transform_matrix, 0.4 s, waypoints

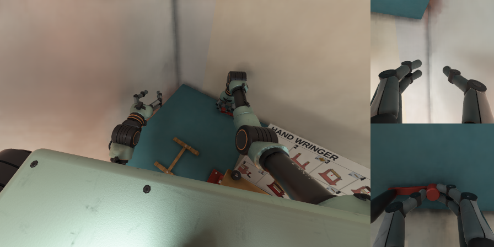R 626 -127 24, 0 -1 -100, 30 95 -1, 17, tips 0 -19 145, 12 16 146, -12 16 146. L 491 240 229, 98 -2 -19, 3 100 7, 42, tips 0 30 145, 12 -29 146, -12 -29 147. Base. Camera 118 13 692, 48 9 -87, 19 -98 0
right matrix: -0.953 0.303 0.003 0.626 0.303 0.953 -0.008 -0.127 -0.005 -0.007 -1.000 0.024; gripper: 0.017; thumb: 0.000 -0.019 0.145; index: 0.012 0.016 0.146; middle: -0.012 0.016 0.146
left matrix: -0.190 0.034 0.981 0.491 0.071 0.997 -0.021 0.240 -0.979 0.066 -0.192 0.229; gripper: 0.042; thumb: 0.000 0.030 0.145; index: 0.012 -0.029 0.146; middle: -0.012 -0.029 0.147
base: 0.000 0.000 0.000

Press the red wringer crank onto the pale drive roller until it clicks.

right matrix: -0.953 0.303 0.004 0.626 0.303 0.953 -0.006 -0.126 -0.006 -0.005 -1.000 0.042; gripper: 0.002; thumb: 0.000 0.018 0.123; index: 0.012 -0.012 0.132; middle: -0.012 -0.013 0.132
left matrix: -0.190 0.034 0.981 0.490 0.071 0.997 -0.021 0.240 -0.979 0.066 -0.192 0.229; thumb: 0.000 0.031 0.145
